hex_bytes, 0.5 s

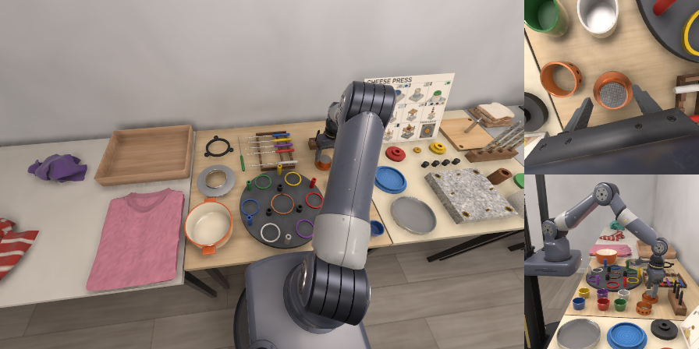R 284 712 605, 2 100 -10, -97 -1 -25, 74. Base. Head -7 54. Camera 765, 0 81 58, 100 0 0

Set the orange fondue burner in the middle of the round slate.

7F981C8B38117F880253C800800800800800
